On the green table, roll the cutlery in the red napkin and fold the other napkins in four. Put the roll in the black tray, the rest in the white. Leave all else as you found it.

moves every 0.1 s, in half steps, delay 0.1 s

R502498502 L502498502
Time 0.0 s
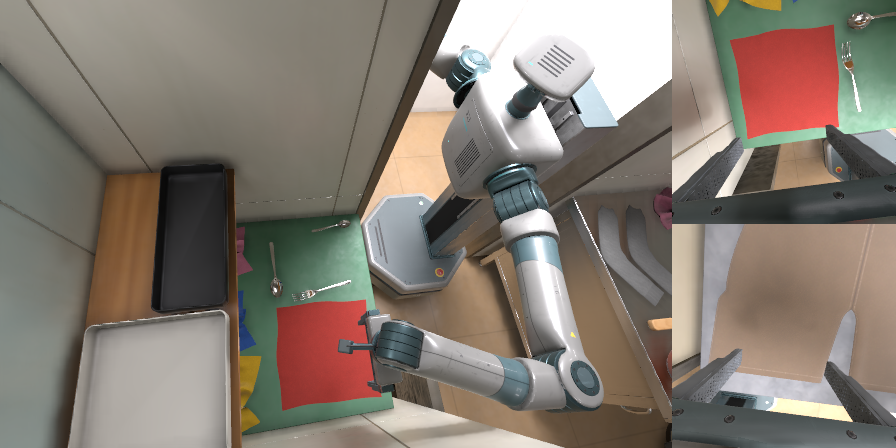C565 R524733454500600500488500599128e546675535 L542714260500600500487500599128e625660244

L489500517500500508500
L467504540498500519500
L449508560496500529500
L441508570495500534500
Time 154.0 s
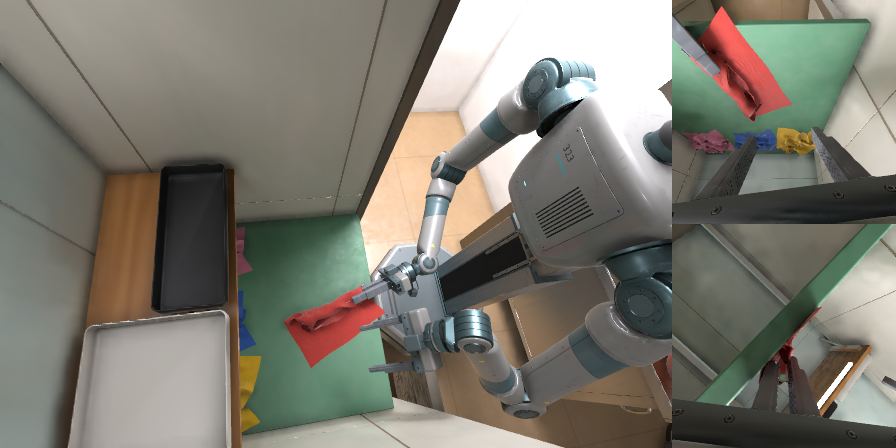C565 R541756300410507457520420443013e624728407 L543716262433574492522509403085e643721235

R503498495539498520500
R505498495539498520500e491498494
R505498495539496518500
R505498495541496518500
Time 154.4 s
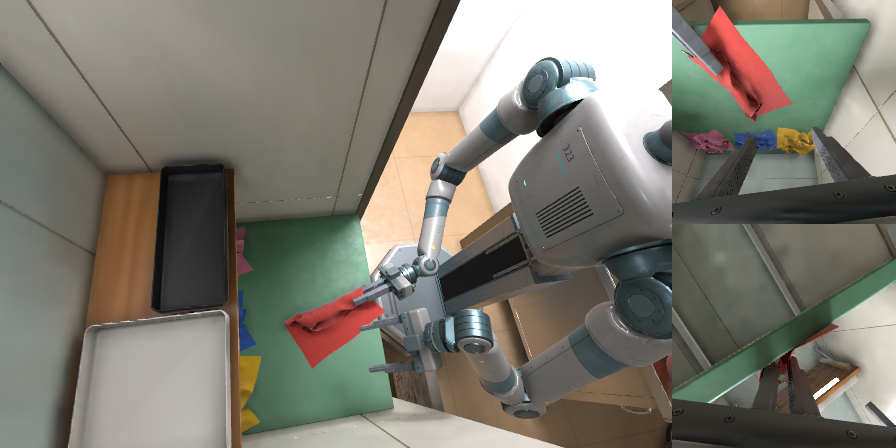C565 R541756298410507458530440426013e624728406 L543716262433574492522509403085e643721235

R505498495541496518500
R505498495539496518500
R505498495539496518500
R505498495539498520497
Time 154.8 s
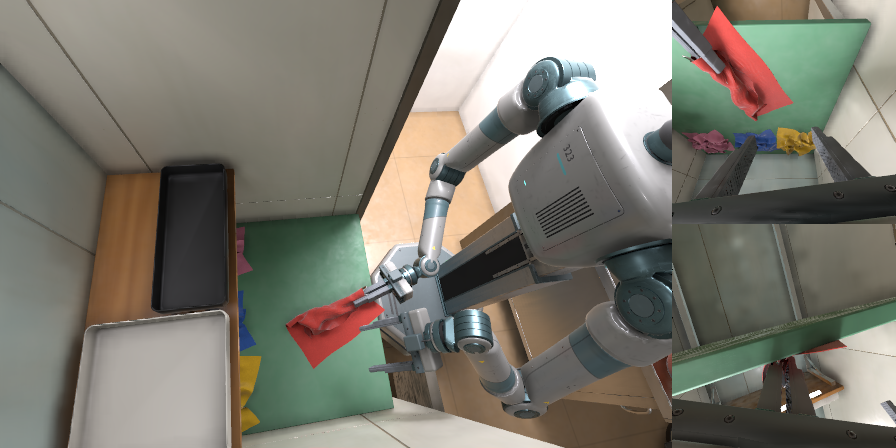C565 R542756297410508457537464415006e623728405 L543716262433574492522509403085e643721235

R505498495539498520500
R505498495539496518500
R505498495539496518500
R505498495539496518500
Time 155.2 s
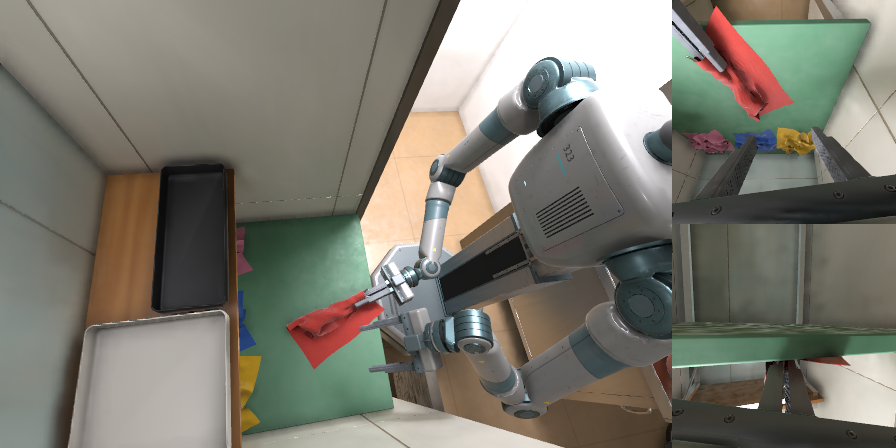C565 R542756296410507458542491410005e623728404 L543716262433574492522509403085e643721235

R505498495539498520500
R503498495537498519500
R504496497525498513500
R502496500
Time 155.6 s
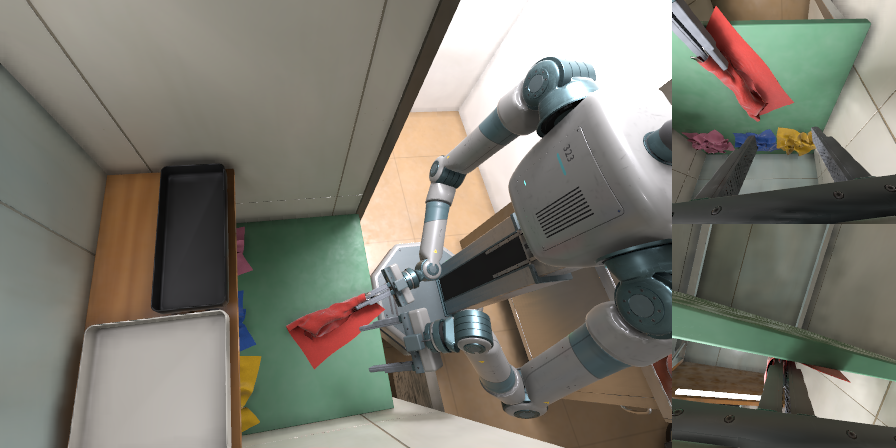C565 R543756295410507458543518411004e622728403 L543716262433574492522509403085e643721235

hold
hold
hold
hold
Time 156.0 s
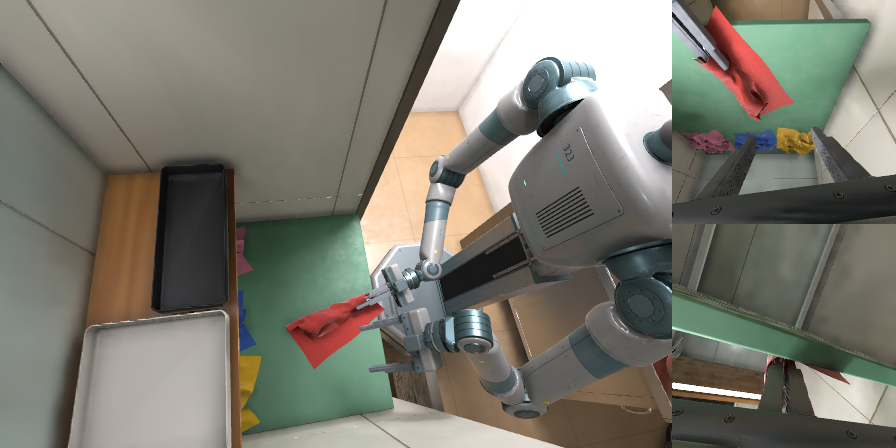C565 R543756295410507458543521412004e622728403 L543716262433574492522509403085e643721235

R502498500511498506500e490498500
R502498498523498513500
R502498498532496518500
R504498497534496517500
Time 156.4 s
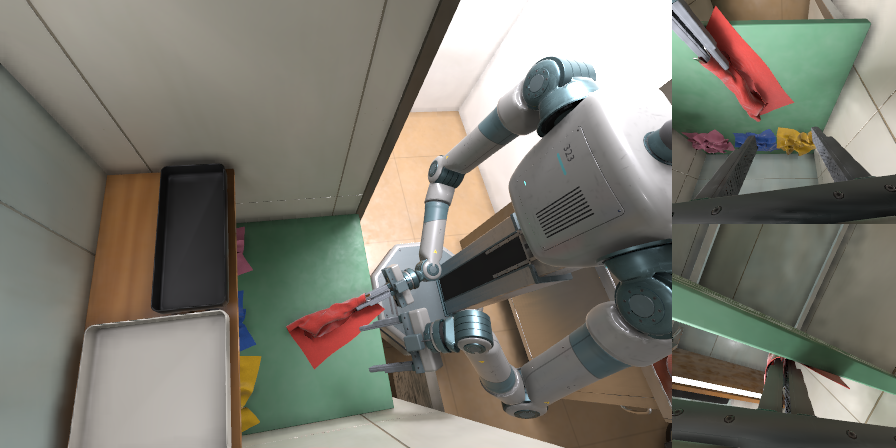C565 R543756294410507457542530415004e621728403 L543716262433574492522509403085e643721235

R505498497534496517500
R505498495532496518500
R503498495532496518500
R503498495532496516500
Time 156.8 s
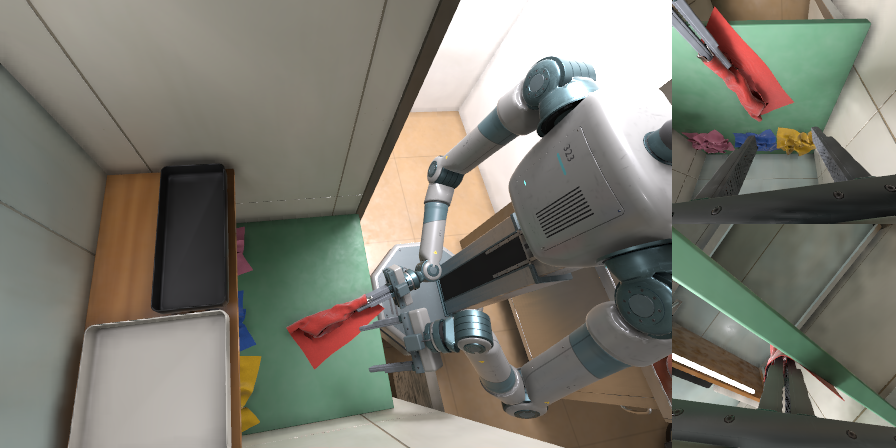C565 R544756293410506457540552425004e621728403 L543716262433574492522509403085e643721235

R504498497534496515500
R504496497534496517500
R504496497532496518500
R504498497532496518500
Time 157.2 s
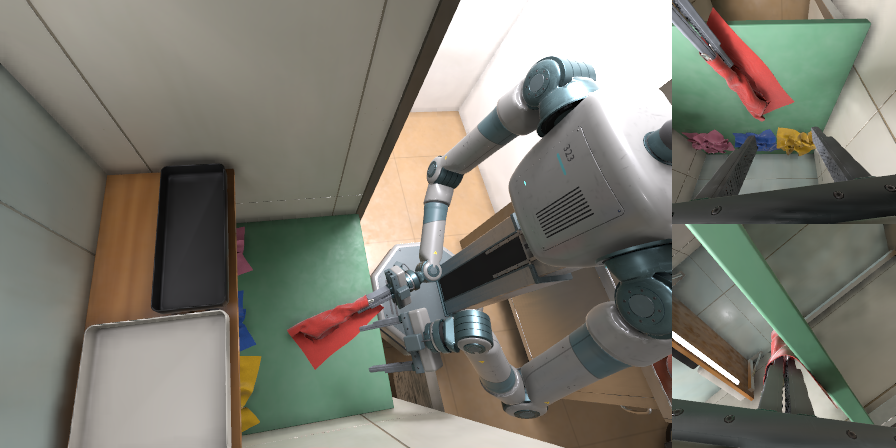C565 R544756293411506456535571439004e620727402 L543716262433574492522509403085e643721235

R504498497532496518500e487500499
R503498495532496518500
R503498495532496518500
R504498497534496517500
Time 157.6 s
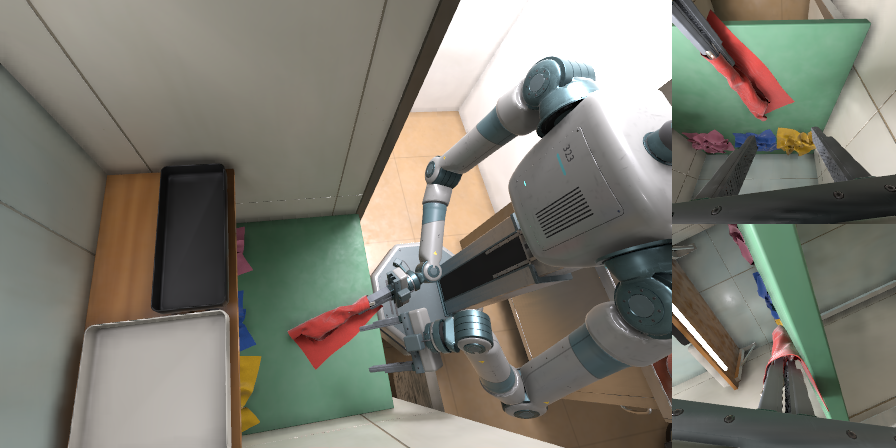C565 R544756292411506455528585456004e618727402 L543716262433574492522509403085e643721235

R504498497534496517500
R504498497532496518500
R504498497532496518500
R504498497532496518500
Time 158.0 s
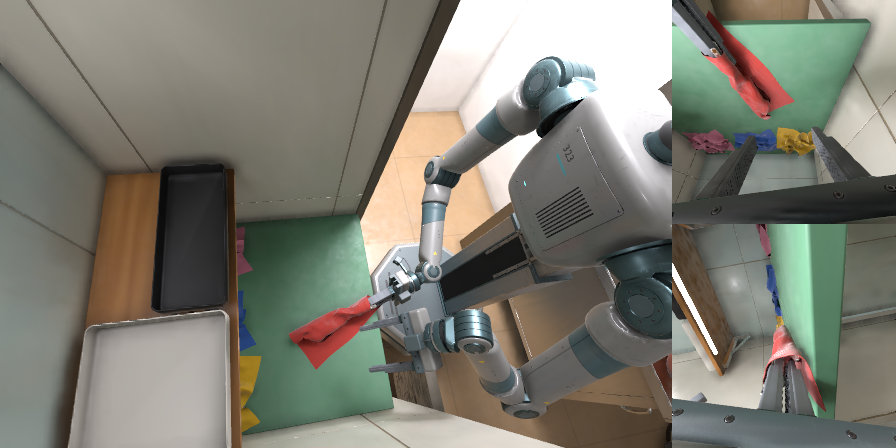C565 R545756291411506454519595476004e618727402 L543716262433574492522509403085e643721235

R504498497532498518500
R503498495532498518500
R503496495532496518500e485496497
R503496495532496516500e465492501
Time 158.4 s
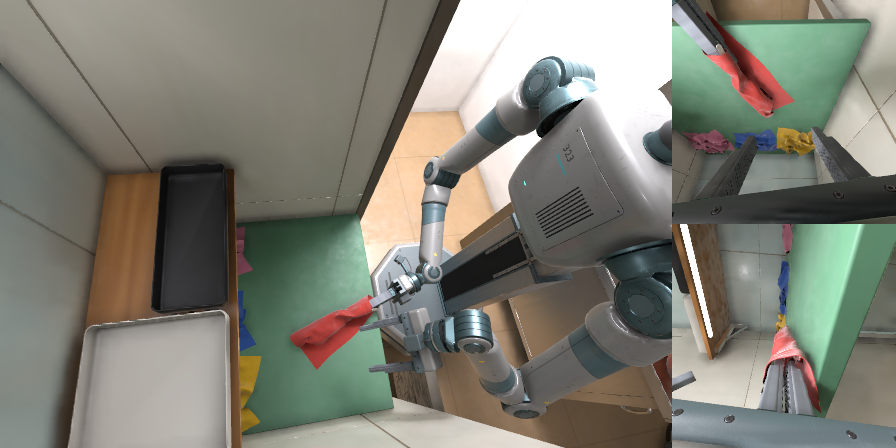C565 R545756290412506454509600497004e617727401 L543716262433574492522509403085e643721235

R502498500522498510500
hold
R502498502502500502500
R502496502
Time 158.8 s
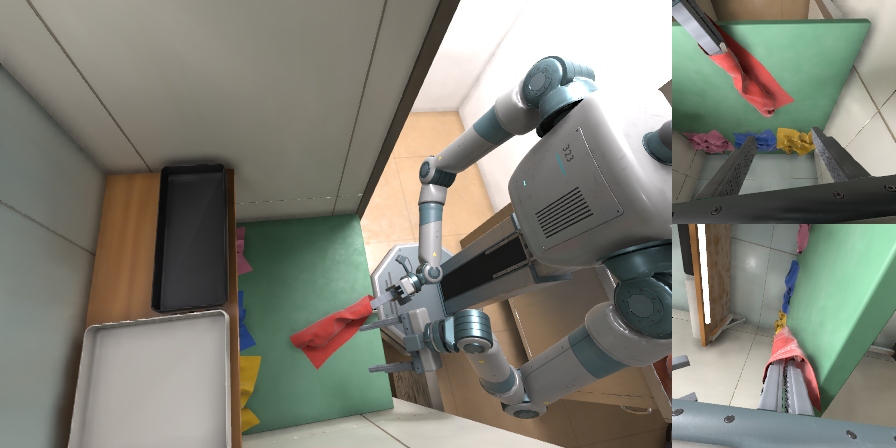C565 R545756289412508453503599510004e613726402 L543716262434574492522509403085e643721235

hold
hold
L493526524500494490497
L485556546502486481500
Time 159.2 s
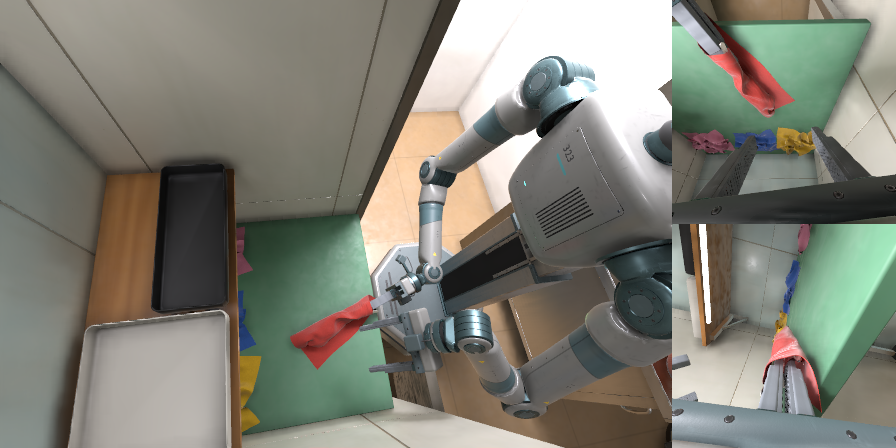C565 R545756289412507453503599510004e613726402 L543717262434574491523509403085e643721235

L479576566502482473500e443522590
L478578568502480473496e442518594
L478578568502480471500e444512592
L479576566502480473500e447506587
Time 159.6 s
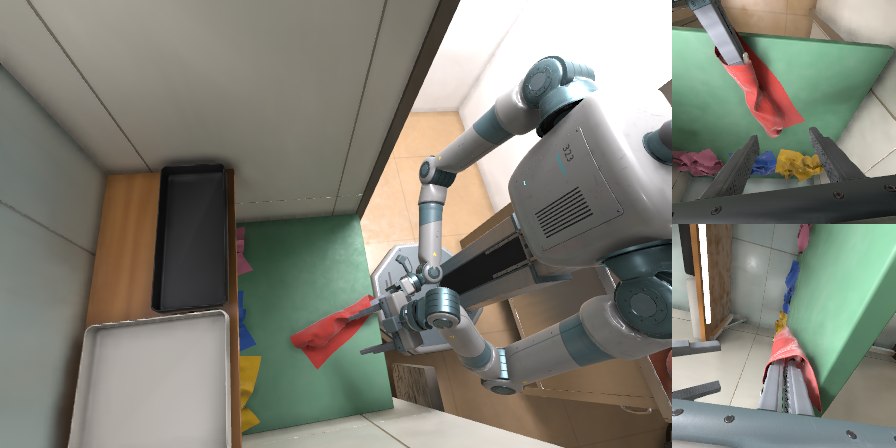C565 R545756289412507453503599510004e613726402 L539730273448584486535506406078e635725249

L480576568502482473500e448502585
L483572565503482475500e453500579
L489548545503488483500e468498554
L496522521502494491497
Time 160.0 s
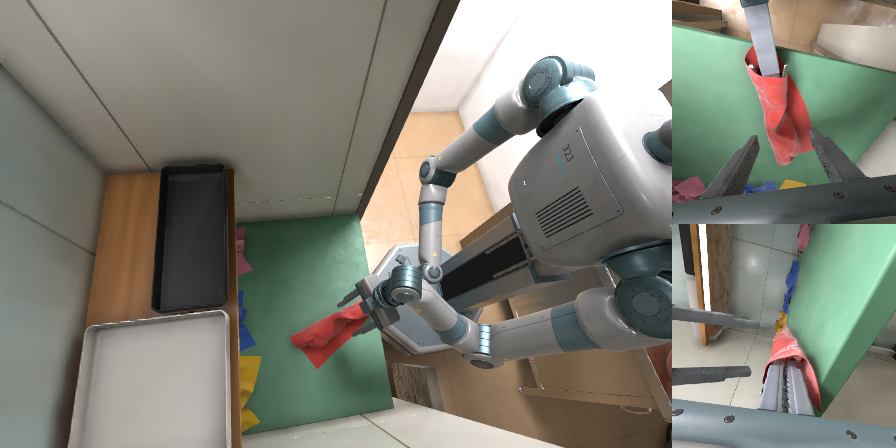C565 R545756289412507453503599510004e613726402 L535744284465592482546500411078e626725264

L501502504502500498497
hold
hold
hold
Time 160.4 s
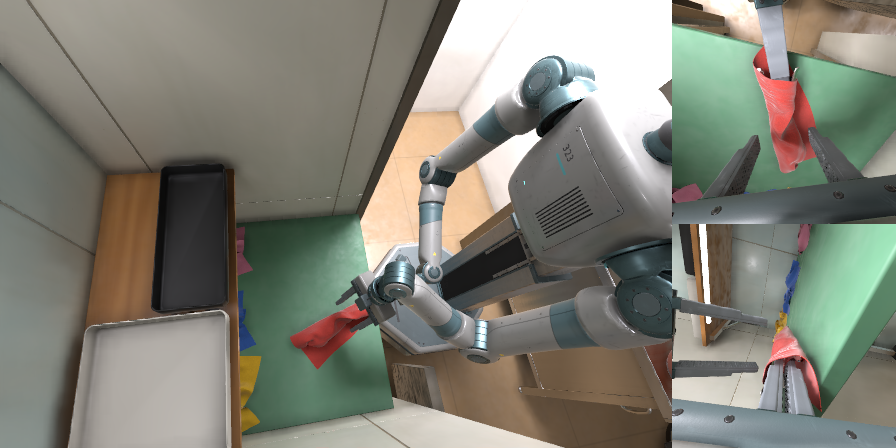C565 R545756289412507453503599510004e613726402 L534746286467593482547500412075e624725267

hold
L500512500
L498526498
L497534496
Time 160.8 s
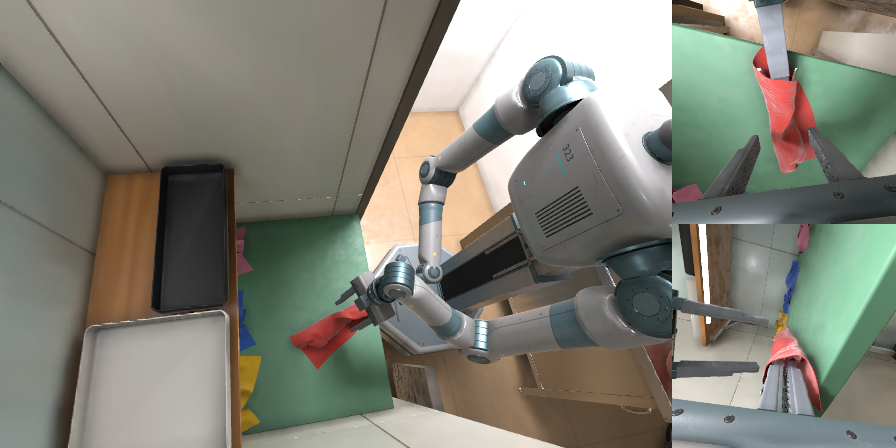C565 R545756289412507453503599510004e613726402 L534747286467593482547500412075e624725267

L495536497500500500497
L495536497
L497536496
L497534496
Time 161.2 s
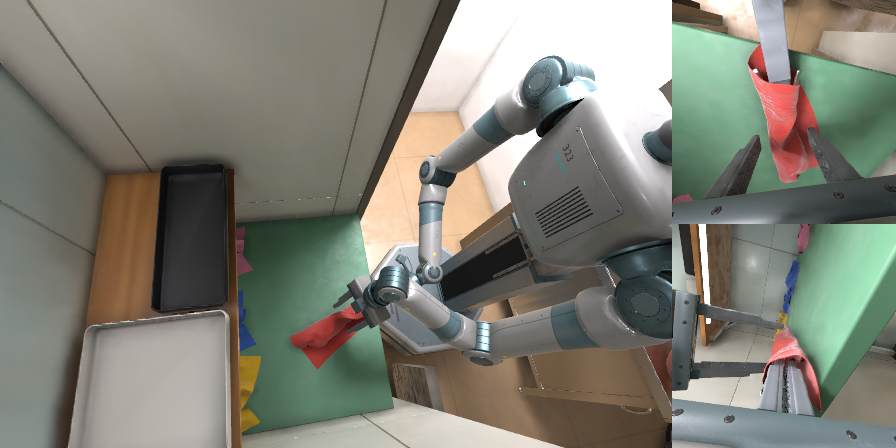C565 R545756289412507453503599510004e613726402 L533754285467593482547500412072e626726266

L498532498e511502504
L498520500
hold
L500500500
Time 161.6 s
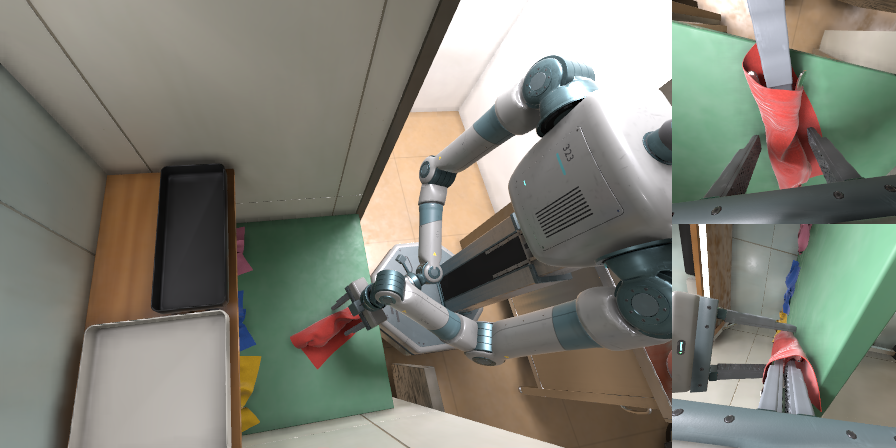C565 R545756289412507453503599510004e613726402 L532759284467593482547500412072e628726266

hold
hold
L502498502
L502498502
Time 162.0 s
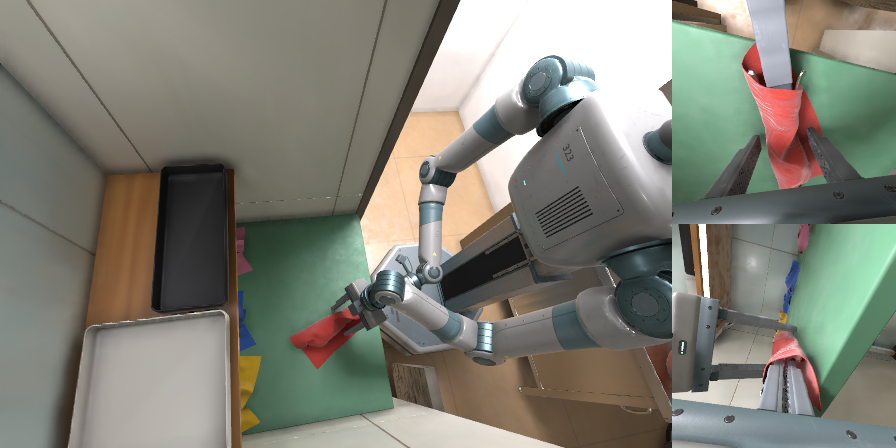C565 R545756289412507453503599510004e613726402 L532759284467593482547500412072e628726266

hold
L502498502500500500496
hold
hold
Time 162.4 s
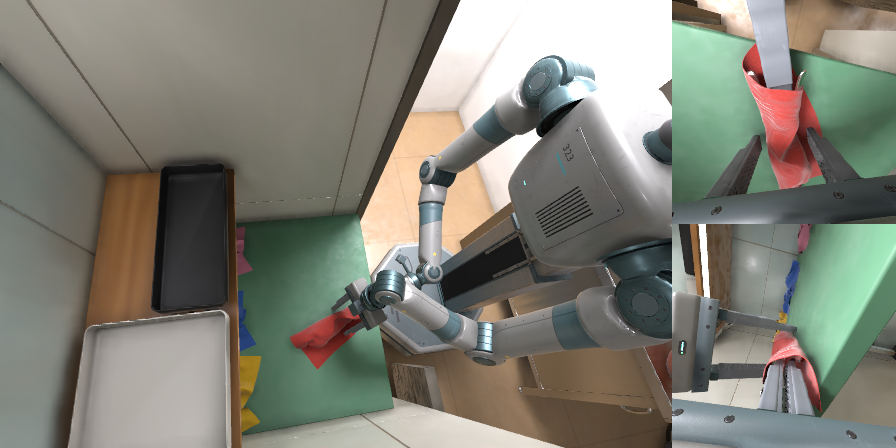C565 R545756289412507453503599510004e613726402 L532759284467593482547500412068e628726266

L502498500500500500496
hold
L500498500498500500496
hold
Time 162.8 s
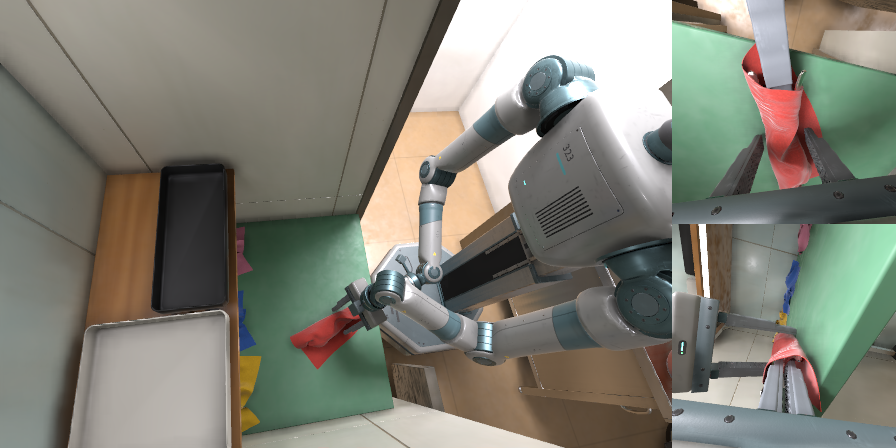C565 R545756289412507453503599510004e613726402 L532759284467593482547500412060e628726266

L502498502500500502496
hold
hold
hold
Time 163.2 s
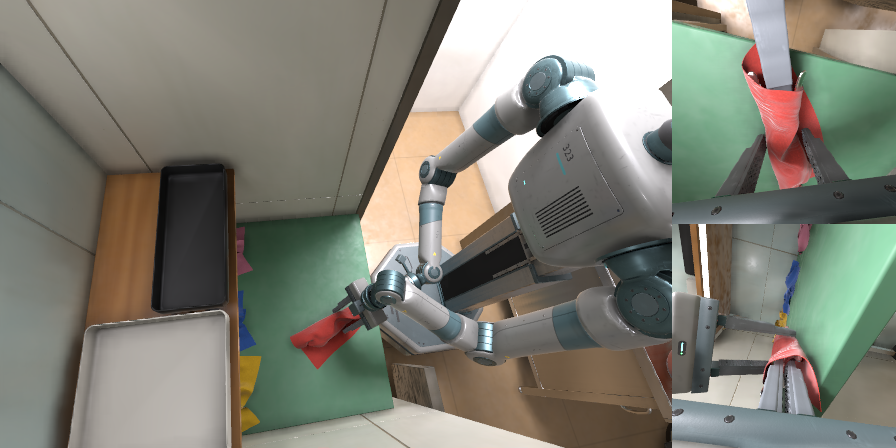C565 R545756289412507453503599510004e613726402 L532759284466593482547500412056e628726266

L500498500500500500496
hold
L500498502500500500496
L502498502
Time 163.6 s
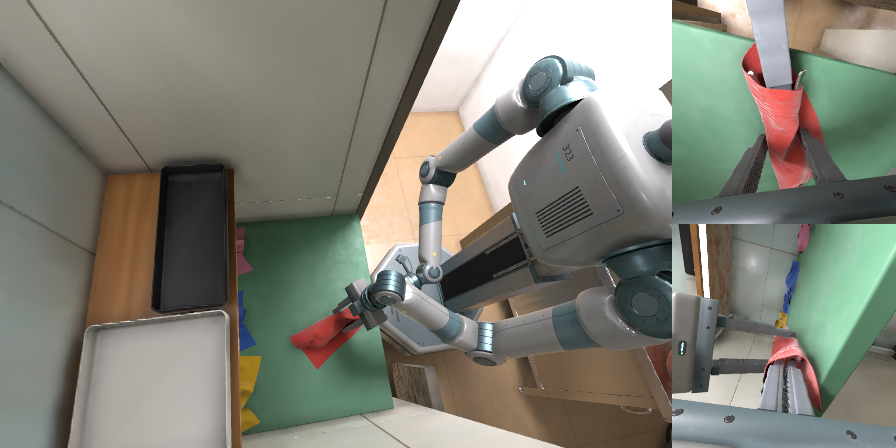C565 R545756289412507453503599510004e613726402 L532759284467593482547500412048e628726266

L502498502500500500496
hold
L502498500500500500496
hold
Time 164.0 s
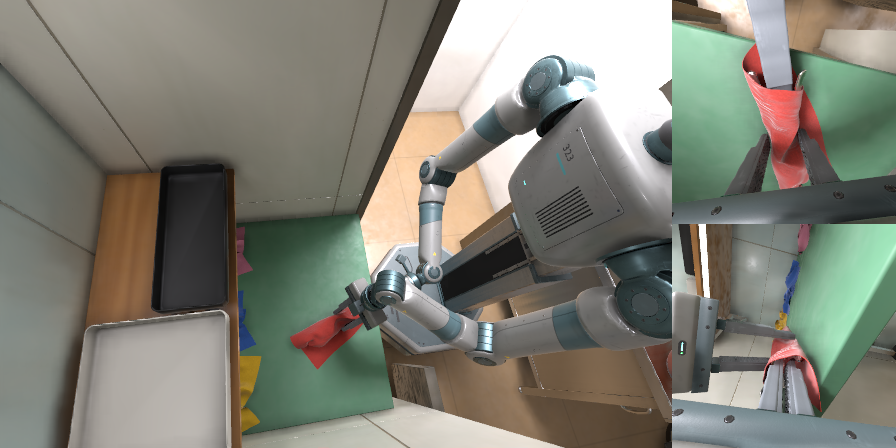C565 R545756289412507453503599510004e613726402 L532759284467593483547500412040e628726266

L502498500500500500496
hold
hold
hold
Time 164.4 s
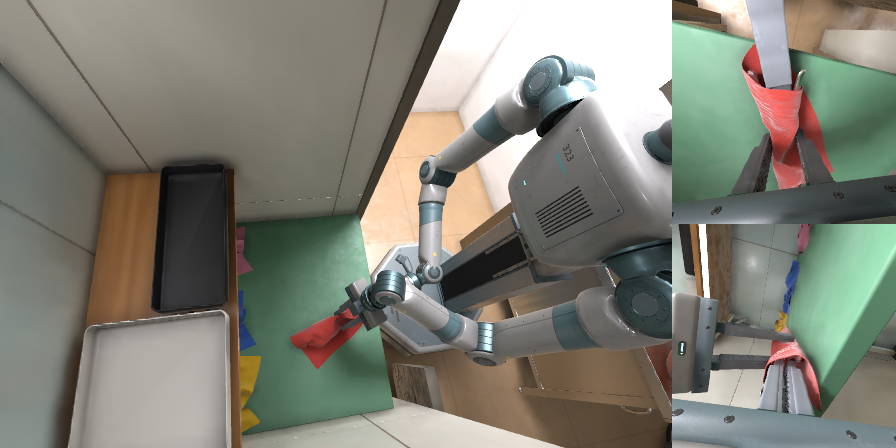C565 R545756289412507453503599510004e613726402 L532759284467593483547500412036e628726265

hold
hold
hold
hold
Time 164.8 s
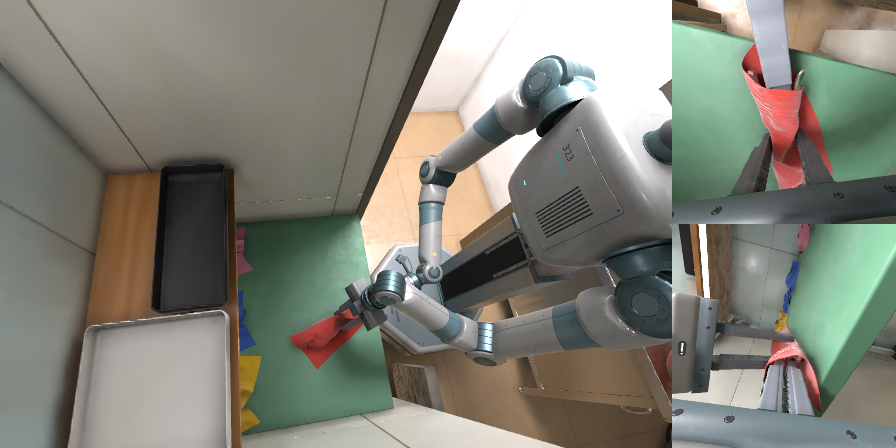C565 R545756289412507453503599510004e613726402 L532759284467593483547500412036e628726265

hold
hold
hold
hold
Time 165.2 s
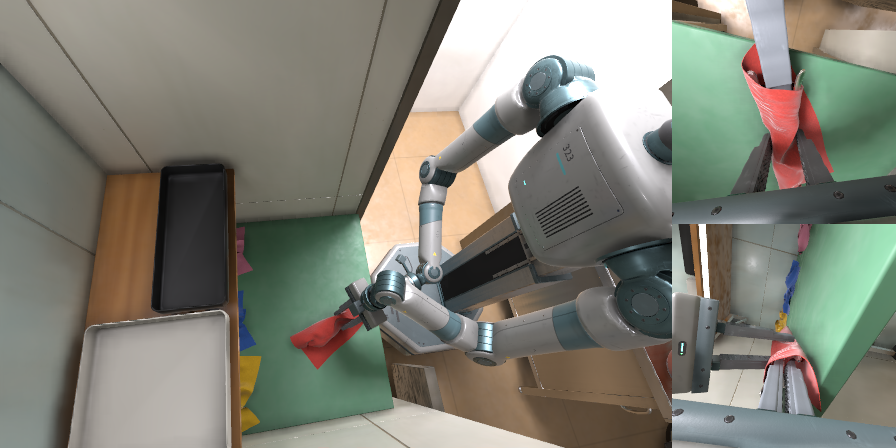C565 R545756289412507453503599510004e613726402 L532759284467593483547500412036e628726265

hold
hold
hold
hold
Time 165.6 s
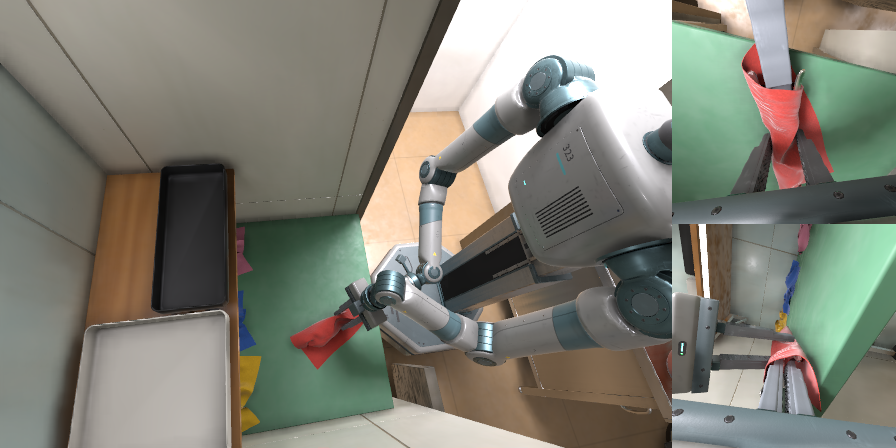C565 R545756289412507453503599510004e613726402 L532759284467593483547500412036e628726265

hold
L500498502
hold
hold
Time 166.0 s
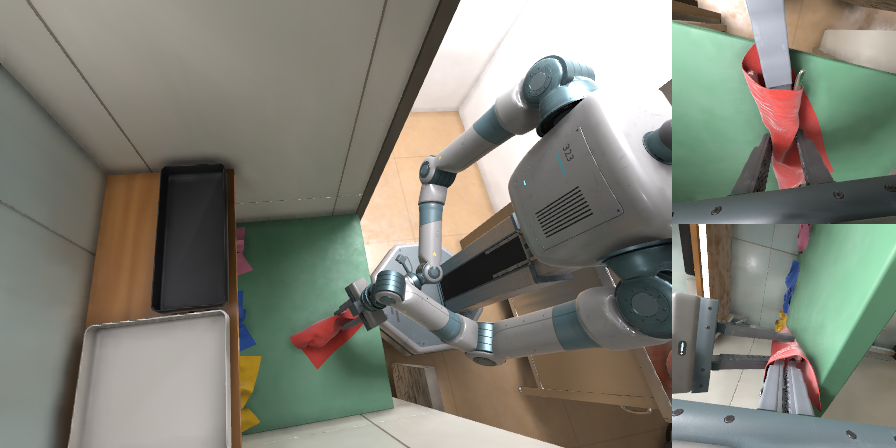C565 R545756289412507453503599510004e613726402 L532759284467593483547500412036e628726265

hold
hold
hold
hold
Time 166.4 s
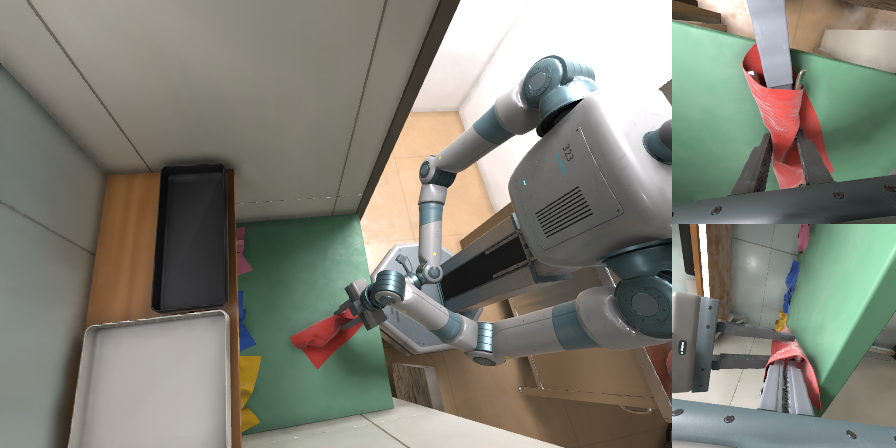C565 R545756289412507453503599510004e613726402 L532759284467593483547500412036e628726266

hold
hold
hold
hold
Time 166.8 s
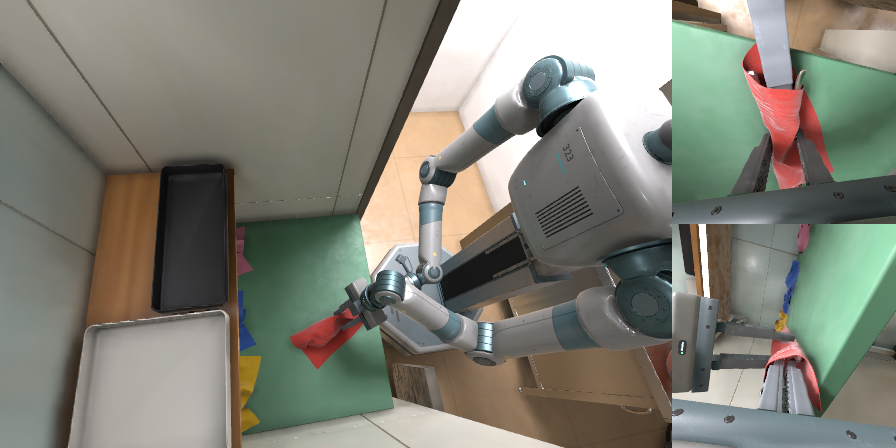C565 R545756289412507453503599510004e613726402 L532759284467593483547500412036e628726266

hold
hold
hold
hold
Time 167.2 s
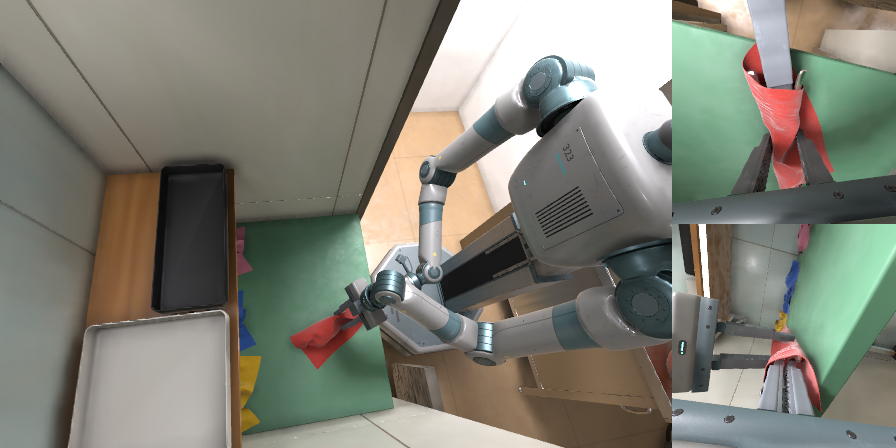C565 R545756289412507453503599510004e613726402 L532759284467593483547500412036e628726266

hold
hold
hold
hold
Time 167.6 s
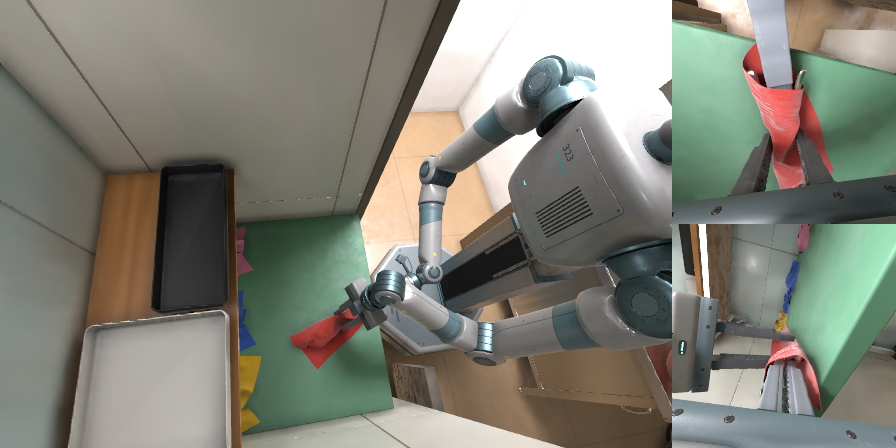C565 R545756289412507453503599510004e613726402 L532759284467593483547500412036e628726266

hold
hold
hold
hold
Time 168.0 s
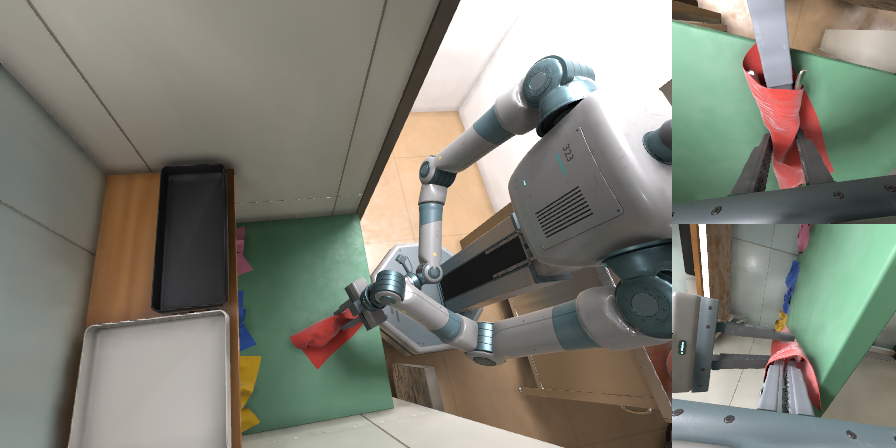C565 R545756289412507453503599510004e613726402 L532759284467593483547500412036e628726266

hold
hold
L502498502500500500496
hold
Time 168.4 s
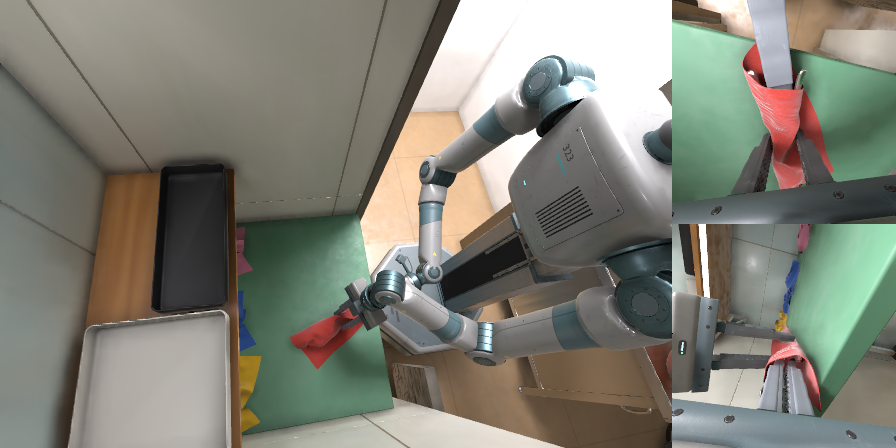C565 R545756289412507453503599510004e613726402 L532759284467593483547500412035e628726266

L502498502500500500496
hold
L502498500498500500496
hold
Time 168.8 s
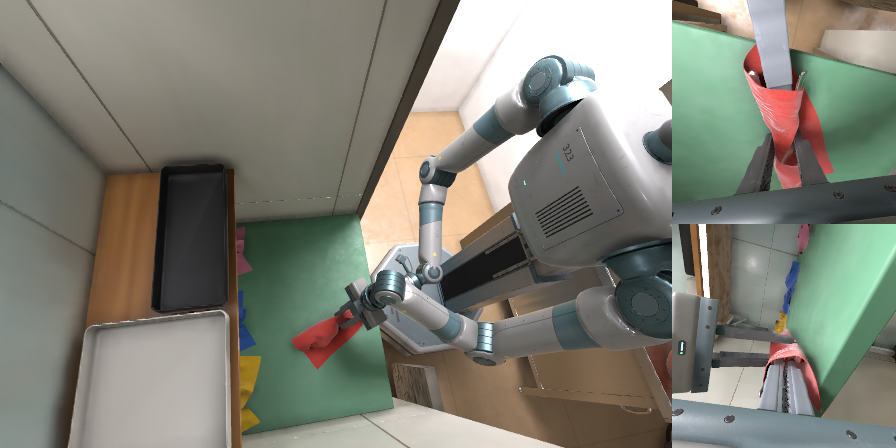C565 R545756290412507454503599510004e613726401 L532759284467593482547500412026e628726266

L500498502500500500496
L500498502
L500498502500498500496
hold
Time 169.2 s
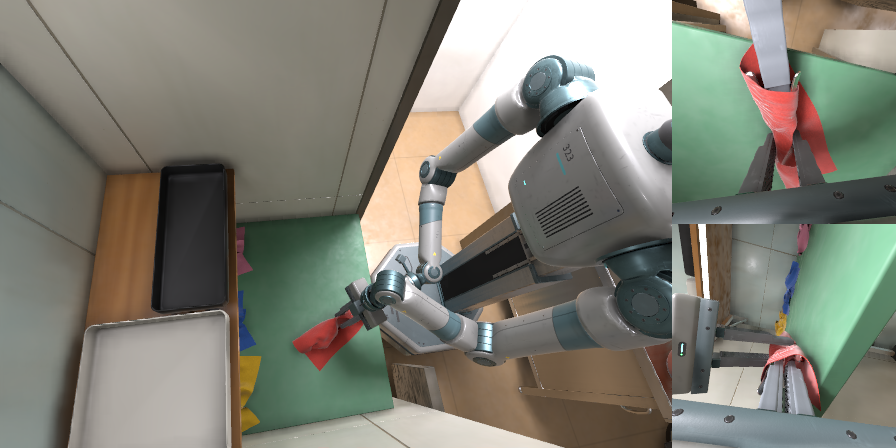C565 R545756290412507454503599510004e613726402 L532759284467593482546500411025e628726265

hold
hold
hold
hold
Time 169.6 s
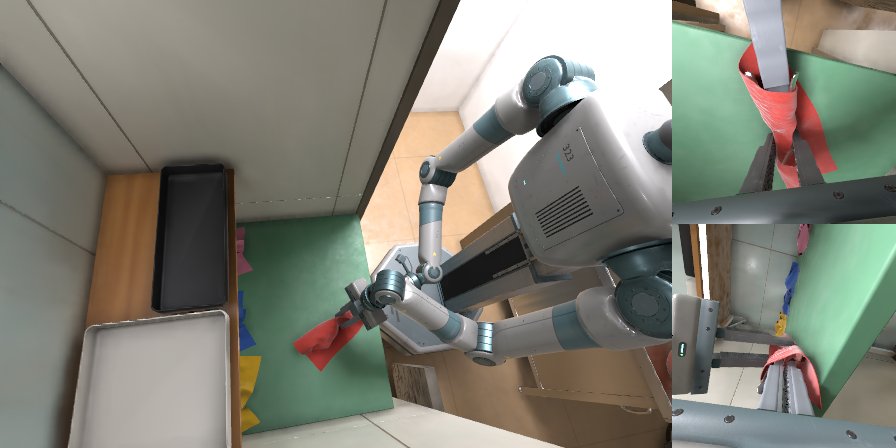C565 R545756290412507454503599510004e613726402 L532759284467593482547499412024e628726265

hold
R502498500500500500500
hold
R502498500
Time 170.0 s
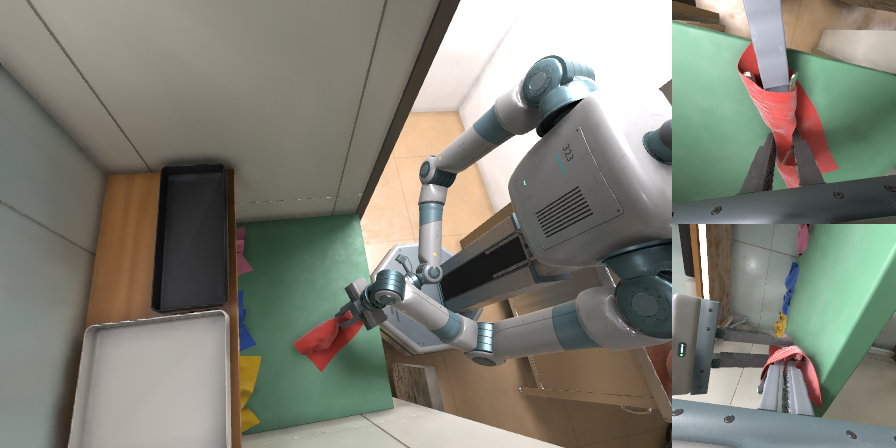C565 R545756290411507454503599510004e613726401 L532759284467593482547499412024e628726265

L501498504500500502496
hold
R504498497500498500510
R504498497500498500508
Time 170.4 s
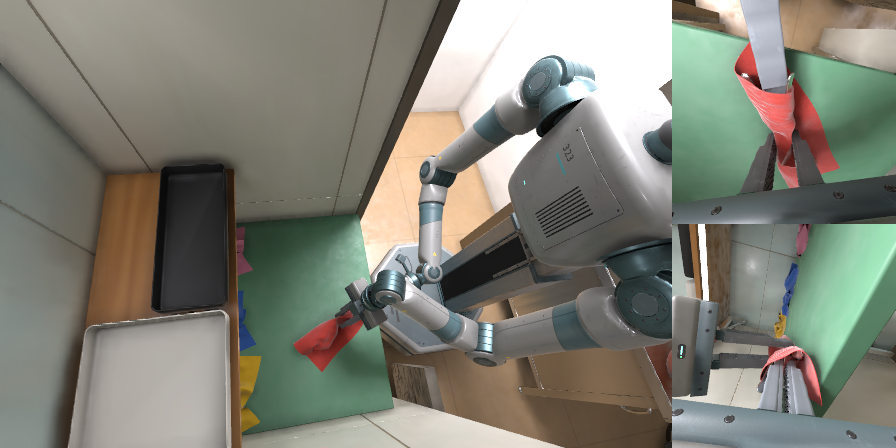C565 R545756290411507455503599510004e613726401 L532759284466592482546499411023e628726265

hold
L502498502500498500496
L502498500
L502498500500500500496
